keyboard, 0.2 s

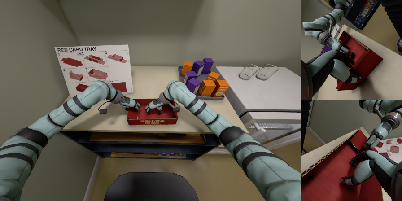R 18 490 321, 0 100 0, -100 0 0, 45, tips 13 10 104, 18 67 105, 3 68 105. L -102 458 322, 2 98 18, -100 2 -2, 31, tips 13 -16 104, 18 -59 105, 4 -61 105. Base. Head 1 42. Camera 504, 0 76 65, 100 0 0

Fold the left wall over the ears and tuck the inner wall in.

R> index 0 0 1 L> a2 f9 w2 i8 j1 x13 thumb 0 -5 0 index -1 2 0 middle 0 2 0
